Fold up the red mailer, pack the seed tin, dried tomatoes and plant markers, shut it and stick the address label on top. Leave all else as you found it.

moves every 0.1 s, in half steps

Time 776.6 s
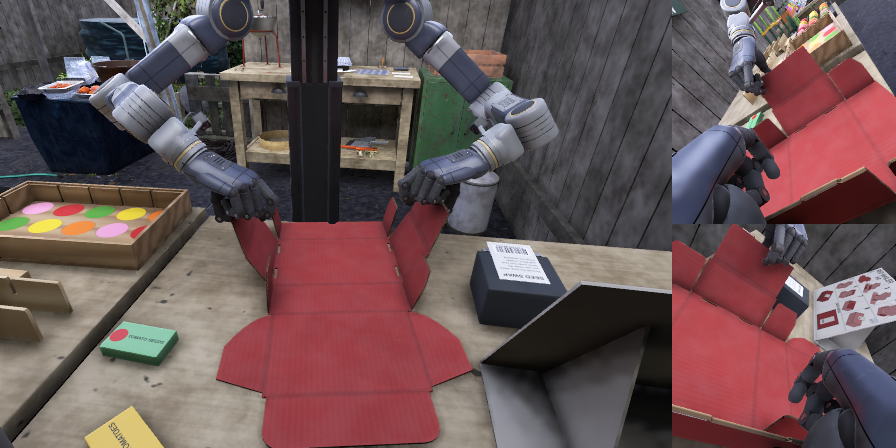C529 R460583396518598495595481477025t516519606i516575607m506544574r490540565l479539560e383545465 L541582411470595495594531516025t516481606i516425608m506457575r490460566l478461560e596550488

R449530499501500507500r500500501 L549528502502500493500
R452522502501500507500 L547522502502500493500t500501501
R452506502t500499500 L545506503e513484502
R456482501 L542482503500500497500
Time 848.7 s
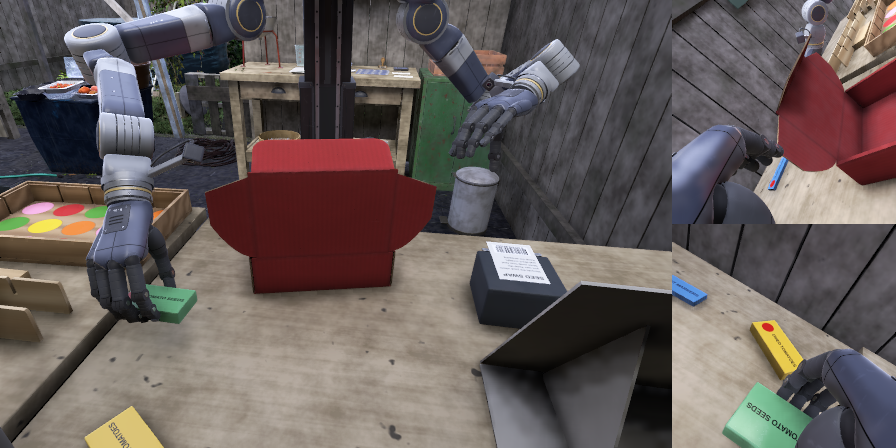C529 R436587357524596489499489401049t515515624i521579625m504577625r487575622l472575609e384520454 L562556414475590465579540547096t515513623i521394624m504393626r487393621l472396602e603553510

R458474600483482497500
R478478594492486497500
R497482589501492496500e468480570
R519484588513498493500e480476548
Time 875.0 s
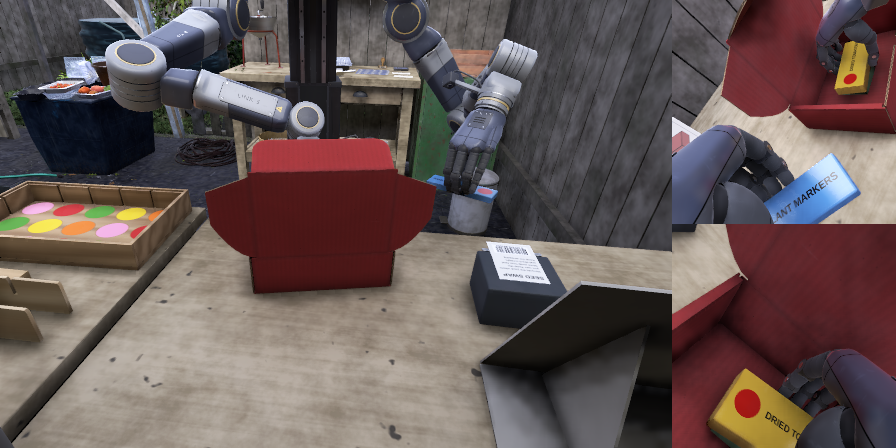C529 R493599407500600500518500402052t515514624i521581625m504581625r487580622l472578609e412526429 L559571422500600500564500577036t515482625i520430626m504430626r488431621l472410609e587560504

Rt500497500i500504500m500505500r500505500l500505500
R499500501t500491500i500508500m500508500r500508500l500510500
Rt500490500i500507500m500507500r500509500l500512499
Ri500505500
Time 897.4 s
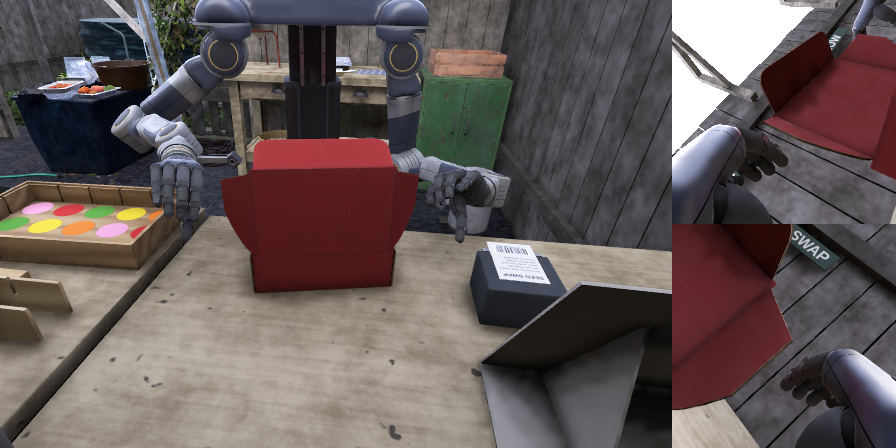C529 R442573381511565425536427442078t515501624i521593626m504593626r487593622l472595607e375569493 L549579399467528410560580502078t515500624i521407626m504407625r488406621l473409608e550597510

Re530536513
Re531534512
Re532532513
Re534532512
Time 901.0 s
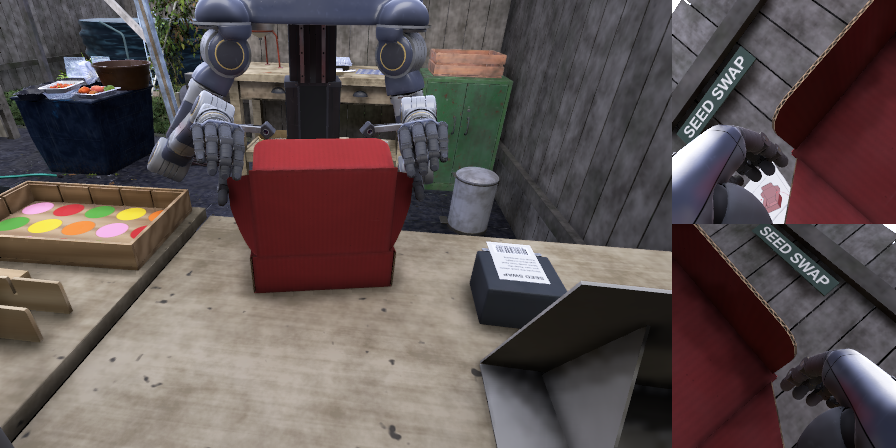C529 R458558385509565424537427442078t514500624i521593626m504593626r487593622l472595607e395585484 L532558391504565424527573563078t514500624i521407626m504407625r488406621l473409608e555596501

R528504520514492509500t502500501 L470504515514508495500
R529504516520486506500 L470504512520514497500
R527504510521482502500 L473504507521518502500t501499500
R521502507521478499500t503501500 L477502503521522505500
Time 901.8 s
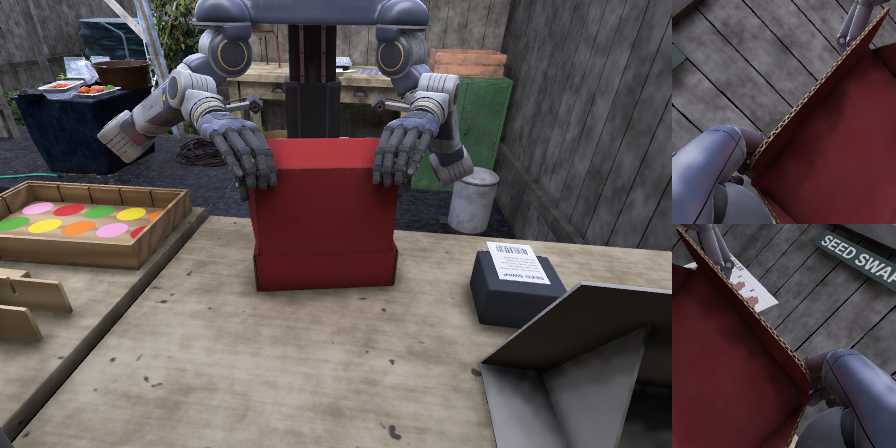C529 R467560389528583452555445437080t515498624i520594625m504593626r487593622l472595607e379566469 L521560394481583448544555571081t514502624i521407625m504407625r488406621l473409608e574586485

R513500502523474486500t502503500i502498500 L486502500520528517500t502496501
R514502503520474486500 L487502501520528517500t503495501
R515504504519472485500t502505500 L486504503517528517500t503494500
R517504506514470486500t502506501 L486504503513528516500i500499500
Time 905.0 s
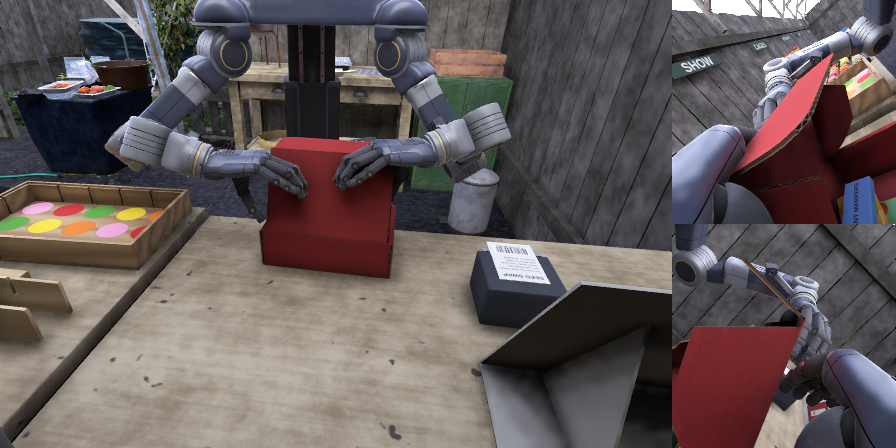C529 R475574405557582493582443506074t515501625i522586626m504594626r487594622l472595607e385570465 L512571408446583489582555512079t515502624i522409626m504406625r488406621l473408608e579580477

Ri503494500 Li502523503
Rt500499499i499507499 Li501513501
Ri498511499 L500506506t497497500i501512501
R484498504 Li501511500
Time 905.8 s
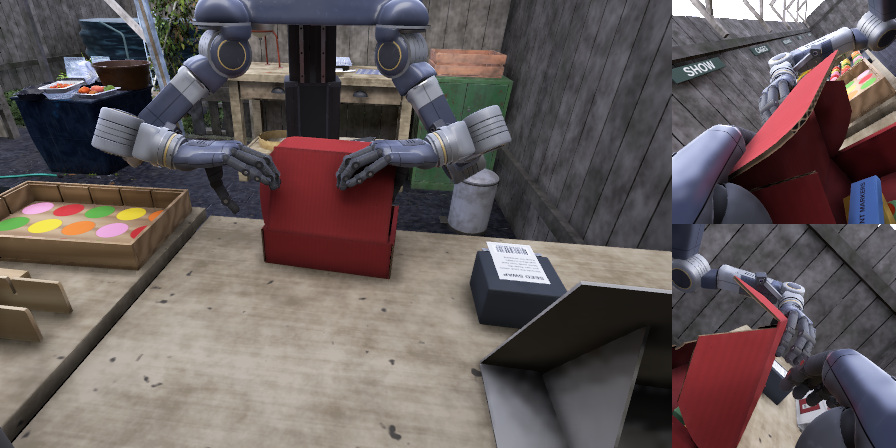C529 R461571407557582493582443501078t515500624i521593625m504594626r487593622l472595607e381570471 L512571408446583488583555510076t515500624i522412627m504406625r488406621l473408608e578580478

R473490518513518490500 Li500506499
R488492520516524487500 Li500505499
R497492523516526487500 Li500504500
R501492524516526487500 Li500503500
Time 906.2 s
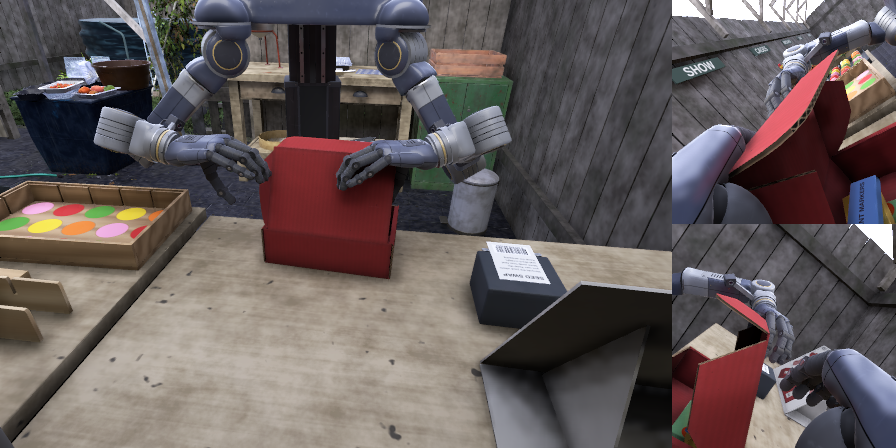C529 R459569411563577491575436480078t515500624i521593625m504594626r487593622l472595607e382575483 L512571408446583488583555510076t515500624i521411626m504406625r488406621l473408608e578580478

R504492524517526486500 Lt497497501i500502501
R503494523517526486500e519522557
R503494523516526487500e520520558 Li500502500
R503492523516526487500e526522558 Li500501500
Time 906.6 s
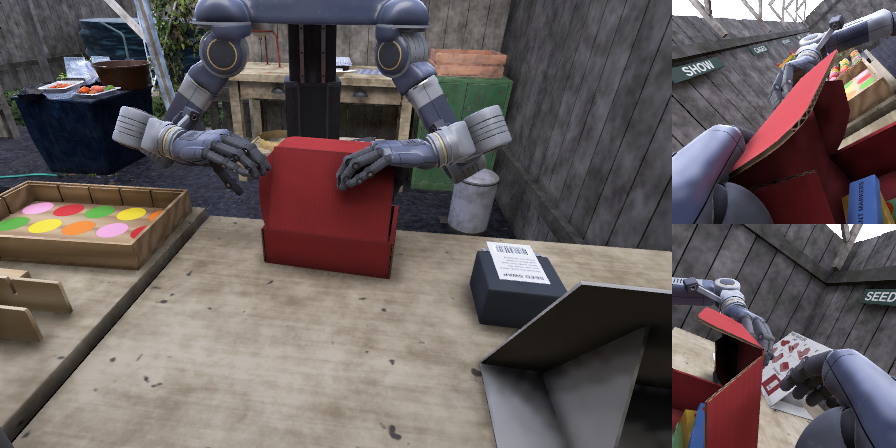C529 R460568416569572487561433458078t515500624i521593625m504594626r487593622l472595607e386580496 L512571408446583488583555510076t515499625i521410626m504406625r488406621l473407608e578580478

R503492523516526485500e532522558
R504492521514524486500 Lt497498500i501500500
R511494517513520490500
R517496512510514493500 Li501500500
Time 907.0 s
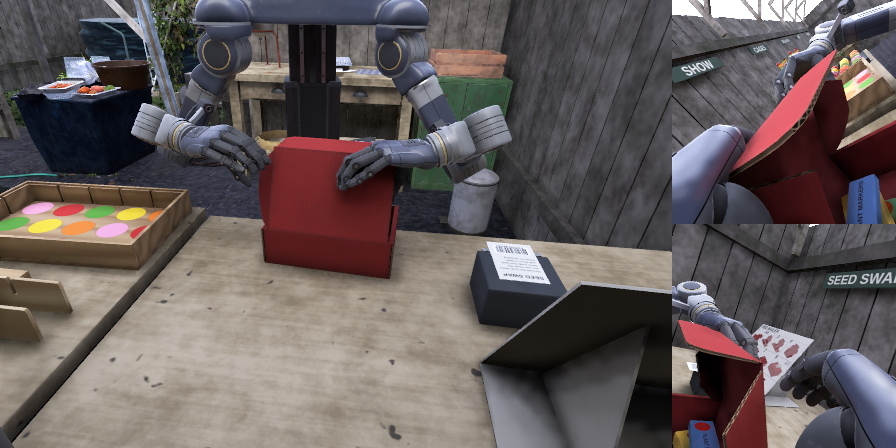C529 R461566420572567482546434441078t515500624i521593625m504594626r487593622l472595607e393584508 L512571408446584488583555510076t515499625i521409626m504406625r488406621l473407608e578580478

R523496503504508496500 Li501500500
R524498499 Lt498499500i500499500
R516500499
hold
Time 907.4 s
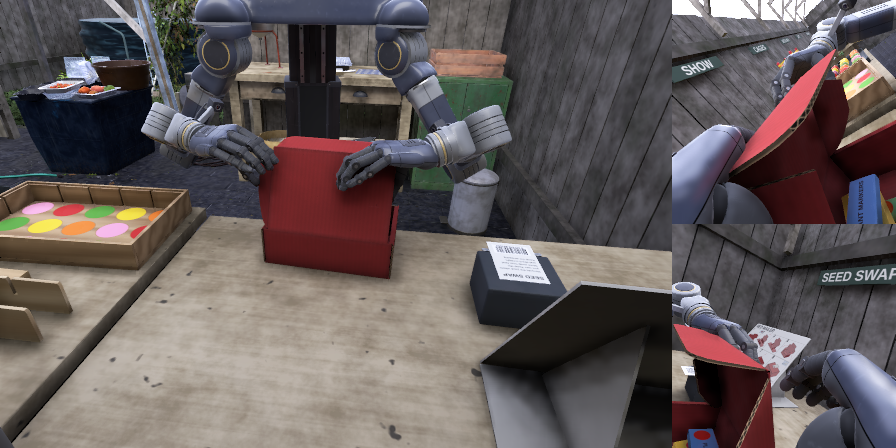C529 R465566419573566481544434439079t514499624i521593625m504594626r487593622l472595607e394585508 L512571408446584488583555510077t515499625i521408625m504406625r488406621l472407608e578580478

Rt502502501
Li501499500
R506500503501502501500 L499504501500502500500
R516500499507506504500t503502501 L497500494509500497500t497500499
R524500496511508506500 L496498487514500497500
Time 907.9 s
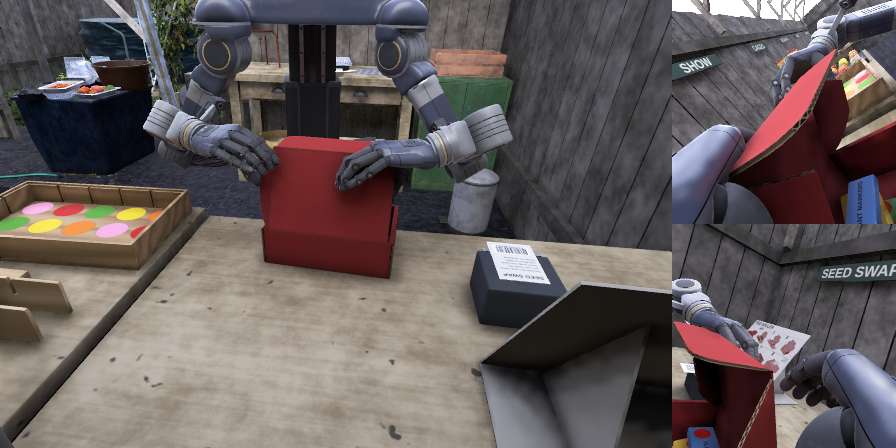C529 R466566419571568481544436437079t513499624i521593625m504594626r487593622l472595607e392584507 L512571408447585491584553512078t515499625i521407625m504406625r488406621l472407608e579579476

R527496493511510506500 L495498486517500497500i500499500
R526494492508510506500t502502500 L496498487516500496500t498499500
R524496493506506506500e485492464 L496498490513500496500
R524496493504502504500t502503500e489494466 L497500491510502499500
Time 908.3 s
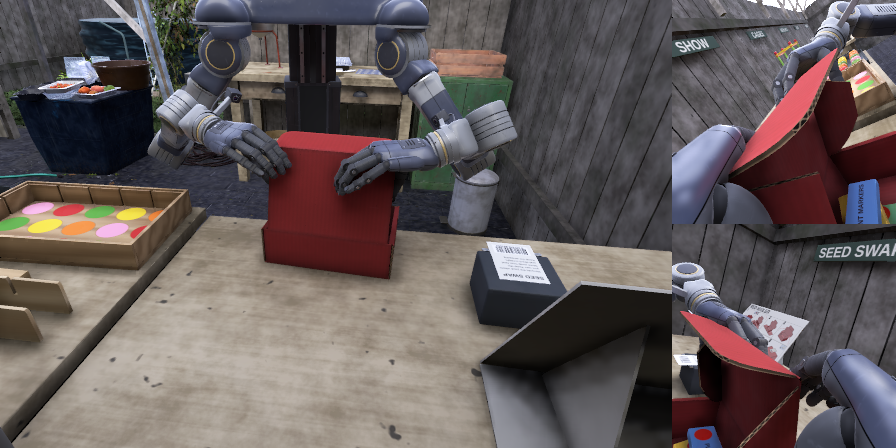C529 R471565417566573482543443430079t515499625i521593625m504594626r487593622l472595607e389582500 L511570405450586501585549518079t515500624i521406625m504406625r488406621l472407608e580574470

R524496496e498498469
R521498499500498500500 L499504501500500500500
R513500502 Lt498498501
R504500501t502503500 L499504501t498497501
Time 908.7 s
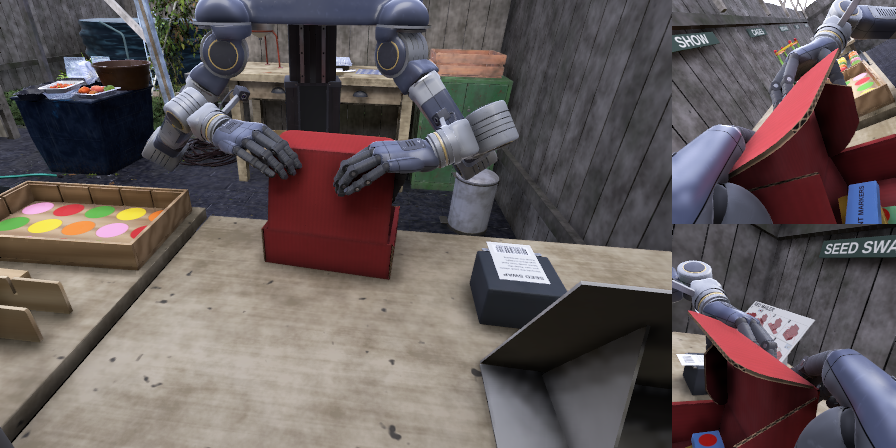C529 R475565417566574484545444430079t515500624i521593625m504594626r487593622l472595607e388582495 L511570405450586503585549519079t515501624i521406625m504406625r488406621l472407608e580574469

hold
Rt502503500
Li499501500
hold
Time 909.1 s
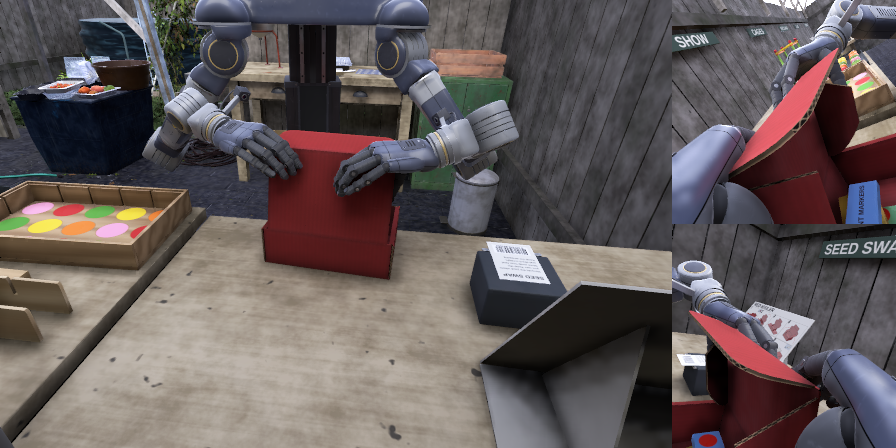C529 R475565417566573483545444430078t515500624i521593625m504594626r487593622l472595607e388582495 L511570405450586503585549519078t515500625i521407625m504406625r488406621l472407608e580574469

R501498501499500501500 L500502503500500503500
R504498499493496501500 L506498506500498508500
R507500499489494503500 L511494509501498513500t498498500
R508500500487494504500t501503501 L514492509501498516500
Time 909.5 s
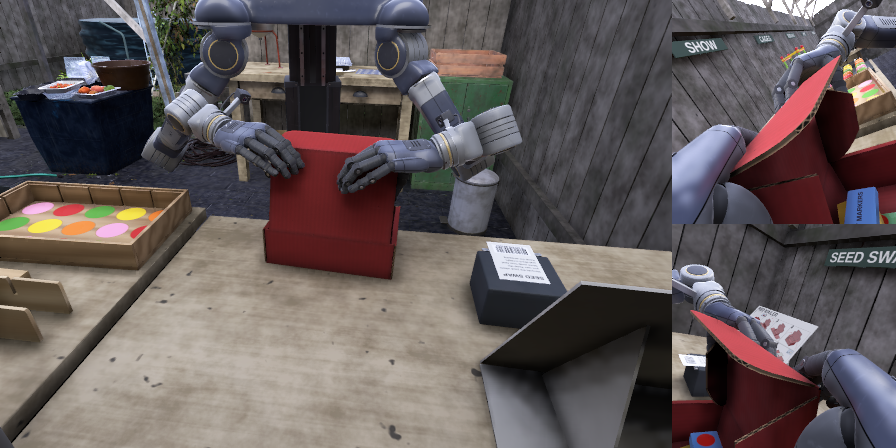C529 R476565416565573482547442434078t516500624i521593625m504594626r487593622l472595607e388582494 L512569405446584503583553520078t513500625i520407625m504406625r488406621l472407608e580575471

R508500503486494503500t500503501 L515490510501496518500i501500500
R508500503487494501500i500501500 L514488511503496517500
R508500503487496501500 L513488510501496516500t501496500e500510520
R510500502486494503500t498502500 L514490509501496516500t502495500
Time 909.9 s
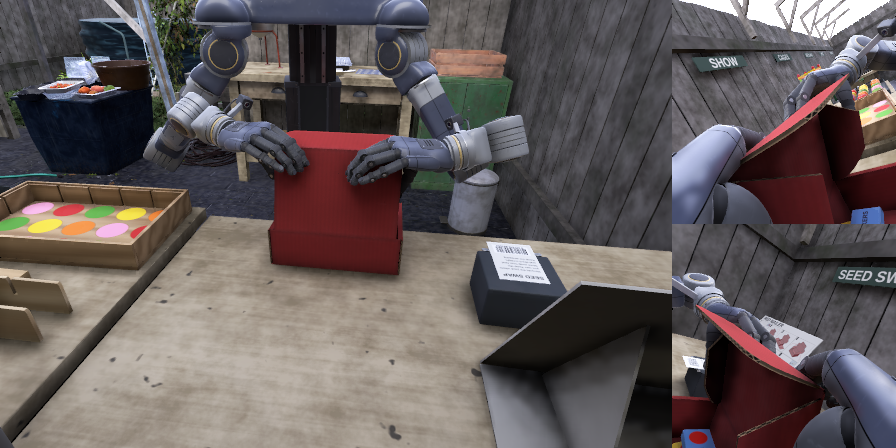C529 R478565416565573477551436443077t517501625i521594625m504594626r487593622l472595607e389583495 L516567407434575502574563523080t512501624i521407625m504406625r488406621l472407608e579579476

R508500500487494504500 L511490509501498513500
Rt497501500 L506494506501498507500t503495500
Ri501499500 Lt503494501
Rt497502500 L499498501
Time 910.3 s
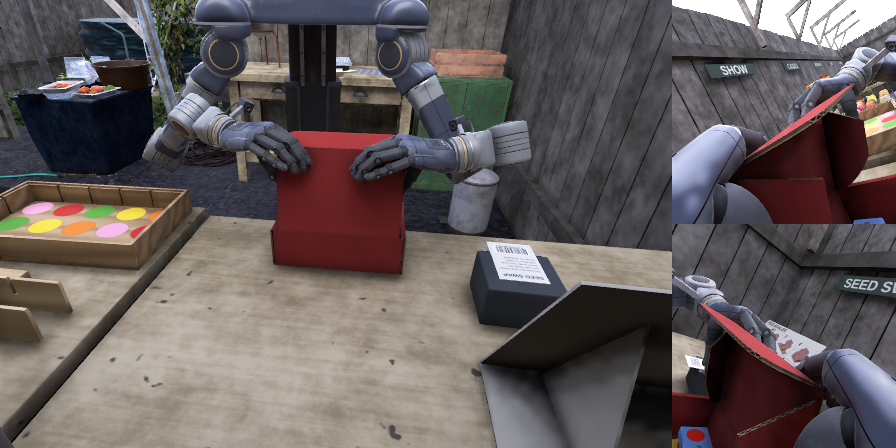C529 R479565416564573475553435446079t516500625i521594625m504594626r487593622l472595607e389582494 L517566408431572502570567525078t514500624i521407625m504406625r488406621l472407608e578580478

hold
R503500503i501498500 L499498501499502499500
R508500503499496499500t498502500 L497498503496506496500
R516500502497494497500t498502500 L499500504494510494500
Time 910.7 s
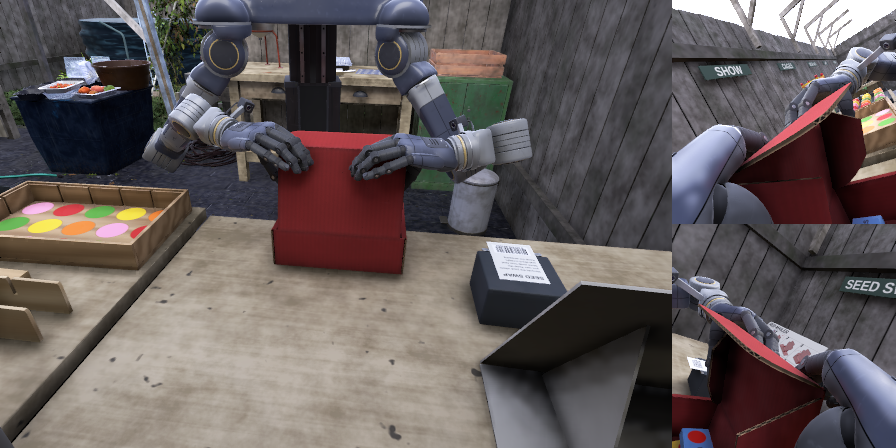C529 R480565416565572476554434447078t515500624i521593625m504594626r487593622l472595607e389582494 L516566408433574503573565521078t515500624i521407625m504406625r488406621l472407608e579580477

R517502500497494497500 L499500504493512493500
R516502499499494499500i501499501 L497498503492512494500
R511500497499494499500t498502500 L497498500493508496500
R509502494499494499500 L497500497496504496500t501494501
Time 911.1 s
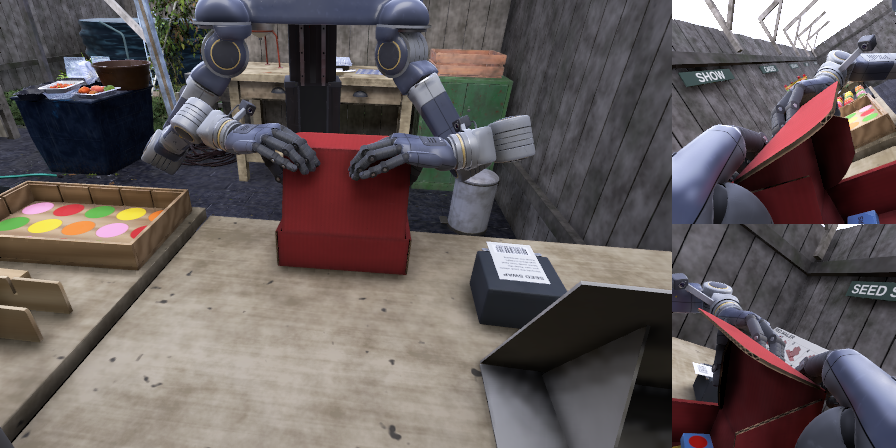C529 R482565415567571478555433450078t515500624i521592626m504594626r487593622l472595607e389583491 L517566408436577504576563513079t516500624i521407625m504406625r488406621l472407608e580577474

R503502486499492499500 L494500494497500497500
R497502480497490500500i502501500 L492500491497496500500t500494501
R495502477497490500500 L493500490497494500500
R496500482499492499500t498504501 L494498491499494499500t499494500
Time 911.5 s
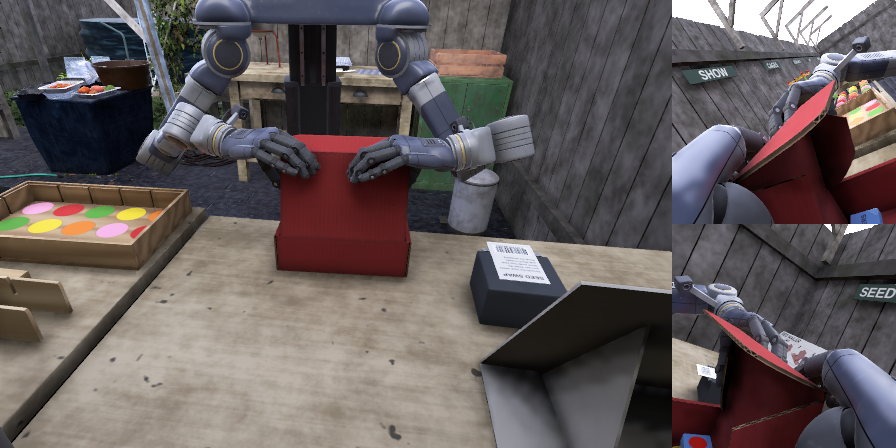C529 R482566411569571482558432454079t515499624i521592626m504594626r487593622l472595607e389581486 L516567405437577500577563514078t516500625i521407625m504406625r488406621l472407608e579577473

R499500490 L494498497
R500498497497498500500 L496498501
Ri501501499 Lt499495500
R501500501t498504500
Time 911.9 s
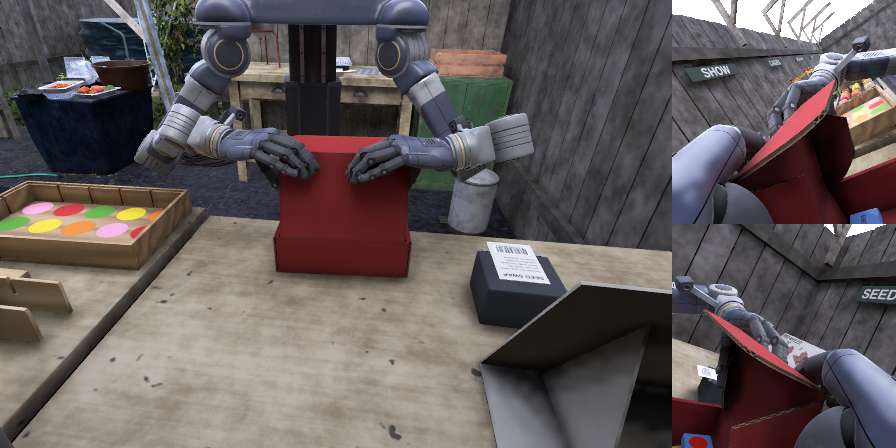C529 R482565410569570483558432455078t515500625i521593625m504594626r487593622l472595607e389581484 L516566405437578500577562515077t515499624i521407625m504406625r488406621l472407608e579577473

hold
Lt499496501
Ri500501500
R499500499500498500500 L497500503i501500500
R496500487499492499500 L494500494499496501500
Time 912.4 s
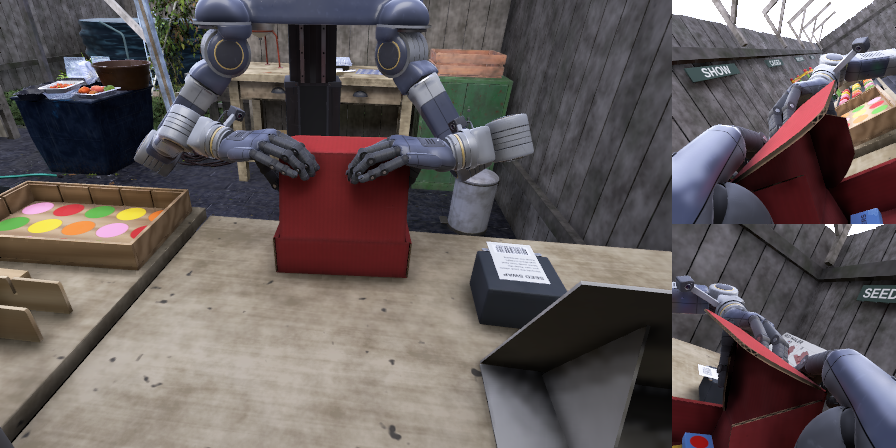C529 R482566410569571484559432455078t515501625i521593625m504594626r487593622l472595607e389581484 L516566404437577500577563515077t515499625i521407625m504406625r488406621l472407608e579577473

R492500474496488499500 L492502489499494501500t499496500
R491502467496486499500 L489502486499492501500
R491502467496486499500 L489502486497492500500t499497500
R492504472496484499500t497502500i501501501e499486459 L490502490497494500500
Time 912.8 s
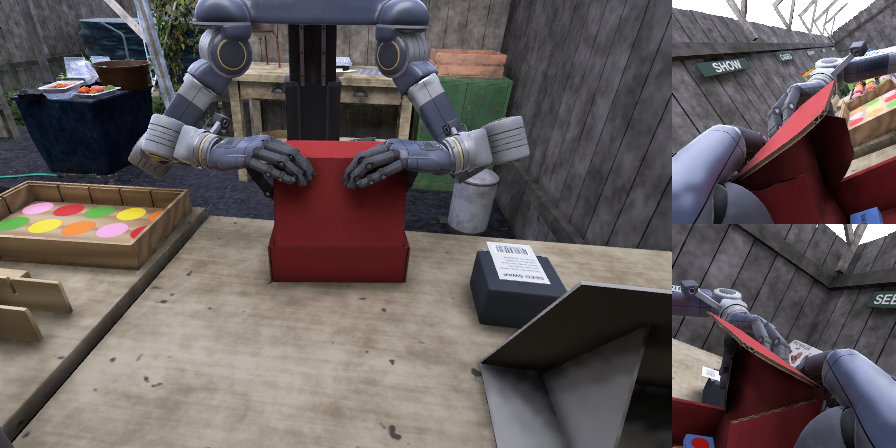C529 R480566402571570490562431463078t516501625i521594625m504594626r487593622l472595607e389579476 L514567400436577494575563519078t515499624i521407625m504406625r488406621l472407608e578577473

R493506479494482500500 L490504496496496499500
R495506486491482503500 L489506500494498497500
R496508490489480503500i500499500 L489510503493502496500
R497512491489478503500i500498500 L489514506493504496500
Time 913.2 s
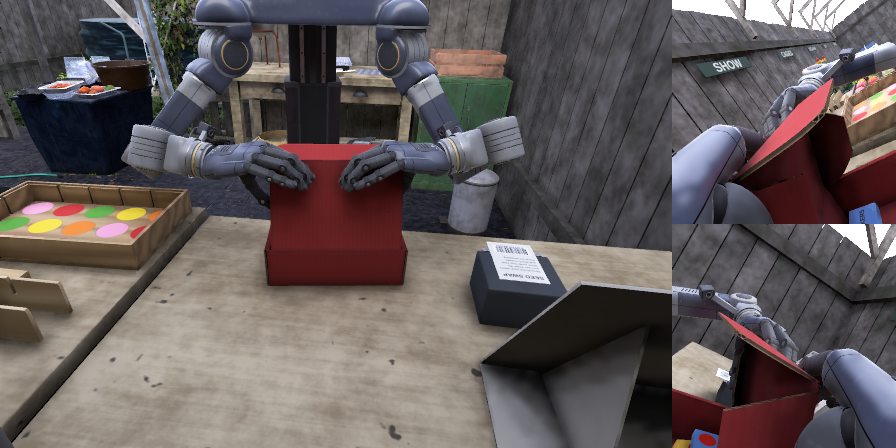C529 R479568400571570496568430477079t516500624i521595626m504594626r487593622l472595607e389576469 L512568400438578490576563518078t515499624i521406625m504406625r488406621l472407608e577578473

R497512491491480503500 L489514506493502496500
R499508493494490503500i500497500 L490512504496502496500t499498500
R500504497t496502500
Li502503501
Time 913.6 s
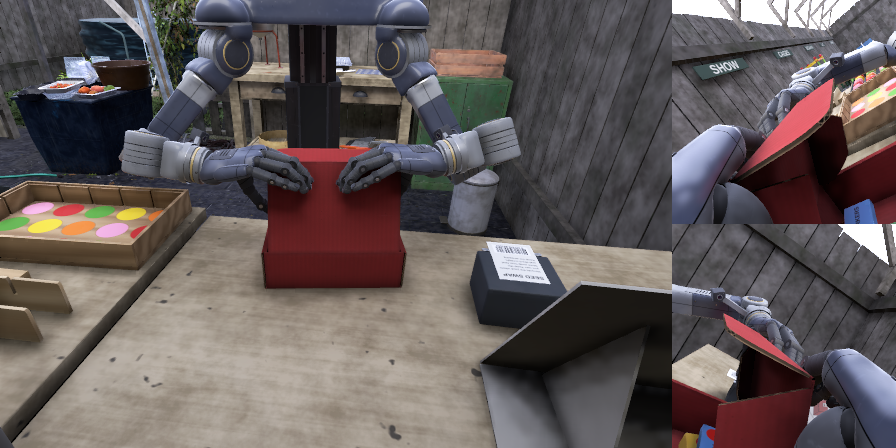C529 R478569399570571499570431484079t516500624i521594625m504594626r487593622l472595607e390575465 L512569400439578488576563516079t515499624i520404625m504406625r488406621l472407608e577579474

Ri500498500 Li502504501
R501502501497498500500t495502499i500497500 L494506503i502505501
R507502504 L494506506497502497500t499499500
R511500506494498500500t495503500 L494508508494502497500i502505501
R513502510493498501500 L494510508492502497500i503506501
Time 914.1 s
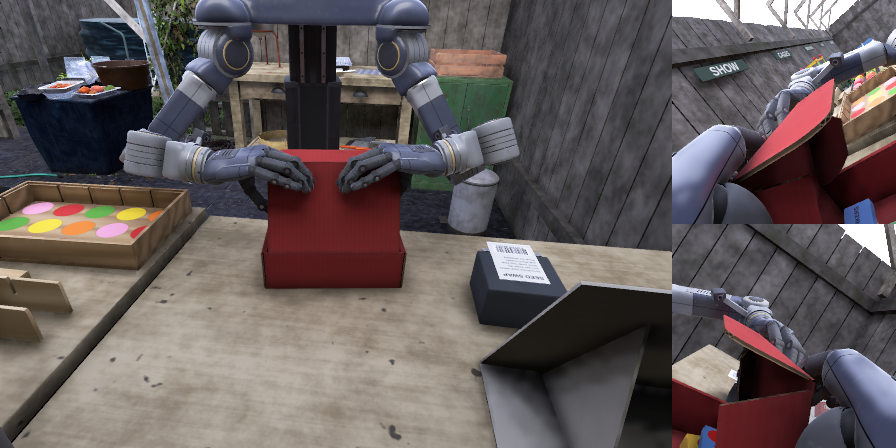C529 R479569400570571498570430486078t515500624i521592625m504594626r487593622l472595607e391575465 L512569400439578487576563515079t515500624i520405625m504406625r488406621l472407608e576580475

R511504511493494501500 L494512511489502497500
R508508514492490500500i501501501 L494514517485502496500t499498501e497510520
R505512514492486500500 L494518520479502495500i502506501e494514525
R504512516492484500500t497505501i501502501 L495520521476502495500
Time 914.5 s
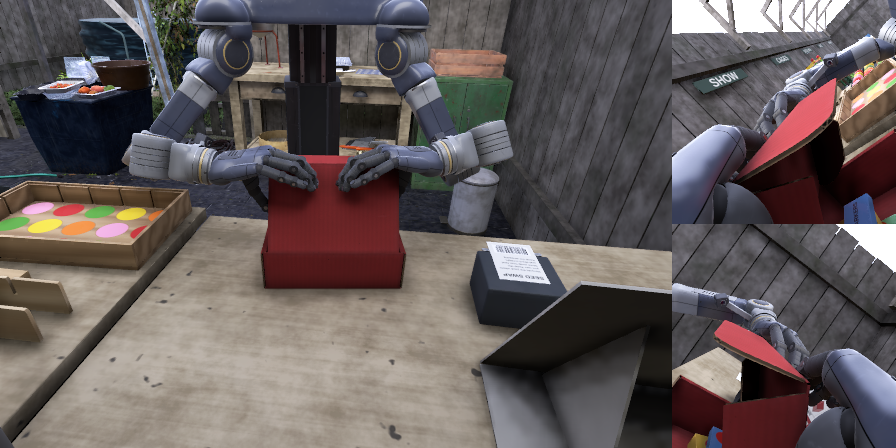C529 R481570402570571498571430492079t513499624i521591626m504594626r487593622l472595607e392576465 L512571402439576479576564509080t515501624i521405625m504406625r488406621l472407608e575583480

R503512517492482500500t498505501i501502500 L494520523477502494500i501507501
R500514517492482500500e503496492 L493518521477502494500t499497500
R500512514493486498500t499505500e502496493 L496516518479502495500
R501508510496492499500t500505500i500501499 L494512511487502496500i501508501
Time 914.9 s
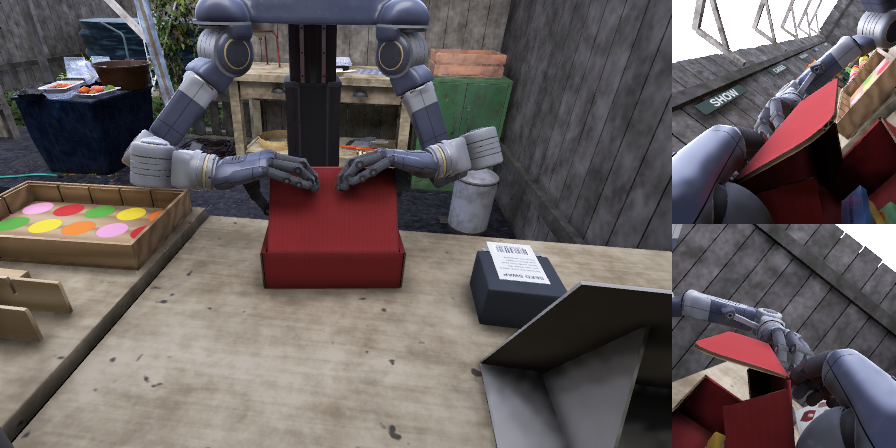C529 R481573405570572503571430506079t513500624i522593626m504594626r487593622l472595607e392575464 L511574406439571464577564496080t515501624i521405625m504406625r488406621l472407608e571588487

hold
Rt501505501 Lt499496500
Li501508501
R501502504497498500500t502505501 L496506504497502494500
